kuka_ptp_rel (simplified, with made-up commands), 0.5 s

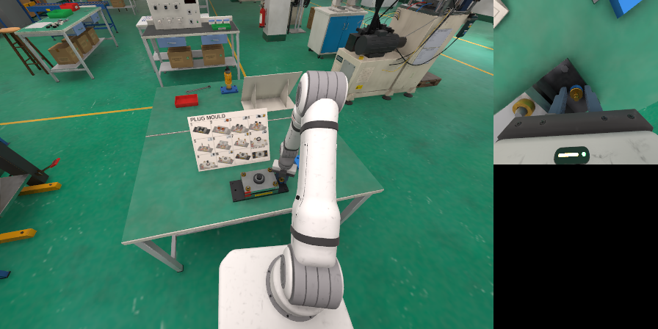R joints 10 47 114 0 20 -166, 531 -83 832, 0 0 -100, -40 -92 0, 34. Torso joints 574. Base. Camera 1 144 1601, 64 -5 -76, -8 -100 0

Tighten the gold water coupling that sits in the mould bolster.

PTP_REL {A1 -0.06, A2 0.05, A3 -0.06, A4 -0.12, A5 0.03, A6 0.44}
GRIP(0.0)
